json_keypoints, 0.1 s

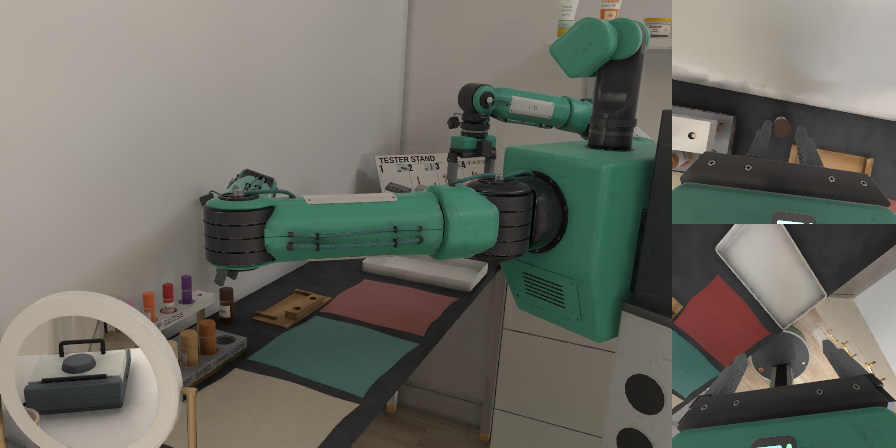R 486 -122 266, 0 0 -100, 0 -100 0, 110. L 591 476 104, 30 17 -94, 49 -87 0, 35. Base. Camera -581 1009 567, 79 -55 -26, -56 -83 3
{"right": {"points": [486.2, -122.1, 386.0, 485.9, -57.2, 265.9, 485.9, -187.2, 266.0]}, "left": {"points": [554.9, 455.4, 216.6, 604.6, 451.4, 104.0, 577.6, 499.7, 103.9]}, "base": [0.0, 0.0, 0.000]}

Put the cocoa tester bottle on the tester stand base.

{"right": {"points": [486.0, -122.3, 386.0, 485.9, -57.2, 266.0, 485.8, -187.2, 265.9]}, "left": {"points": [556.4, 456.6, 213.5, 606.3, 452.6, 101.0, 579.4, 501.0, 101.0]}}
